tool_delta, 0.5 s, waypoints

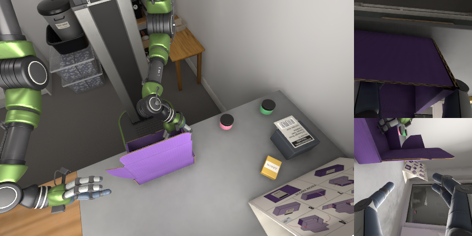R -278 565 135, 97 13 19, 13 -99 2, 79, tips 0 -49 145, 12 48 147, -12 47 146. L -50 730 363, 12 94 -31, 93 0 36, 58, tips 0 38 146, 12 -37 145, -12 -38 147. Base. Camera 753, -7 83 56, 100 8 0

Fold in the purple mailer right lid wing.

R552504528499495496501t500501500i500500500m500500500 L504501508498500500502t500500500i500496503m500500500 B500500500
